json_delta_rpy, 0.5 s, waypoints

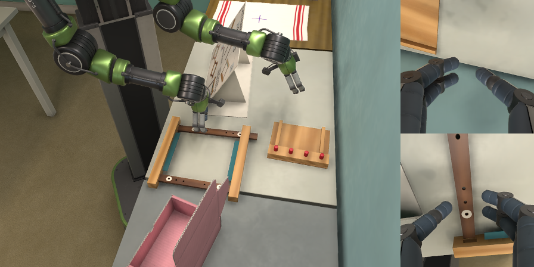R 227 184 56, 4 2 -100, 84 -55 2, 38, tips 0 -29 146, 12 27 147, -12 27 147. L 257 533 132, 23 40 -89, -92 39 -5, 21, tips 0 20 145, 12 -19 147, -12 -18 147. Base. Camera 1054 -60 1008, -63 17 -76, 34 94 -6

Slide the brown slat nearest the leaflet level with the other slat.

{"right": {"position": {"x": -2.1, "y": 3.0, "z": -32.1}, "rotation": {"roll": 0.4, "pitch": -0.2, "yaw": 0.0}, "thumb": {"thumb_x": 0.0, "thumb_y": 0.1, "thumb_z": 0.0}, "index": {"index_x": 0.0, "index_y": 0.1, "index_z": -0.1}, "middle": {"middle_x": 0.0, "middle_y": 0.1, "middle_z": -0.1}}, "left": {"position": {"x": 0.3, "y": -0.5, "z": -0.1}, "thumb": {"thumb_x": 0.0, "thumb_y": 0.3, "thumb_z": 0.1}, "index": {"index_x": 0.0, "index_y": -0.4, "index_z": 0.1}, "middle": {"middle_x": 0.0, "middle_y": -0.4, "middle_z": 0.1}}, "base": {"forward": -0.1, "left": 0.0, "turn_left": 0.0}}
